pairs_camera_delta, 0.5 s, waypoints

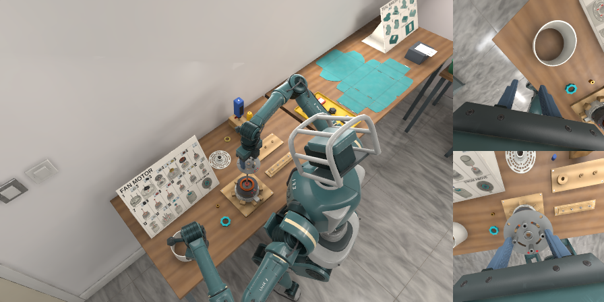R 97 44 1321, 4 57 82, 72 -59 37, 65. L -107 392 1182, 4 58 82, 20 -81 56, 43. Base. Camera 2147, -4 -57 -82

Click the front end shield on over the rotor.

R: position x=-4 y=+40 z=+22 rotation rx=-0.3 ry=+1.2 rz=+2.5 grip=-9 | L: position x=+0 y=-1 z=+0 | base forward=+0 left=+0 turn_left=+0.0
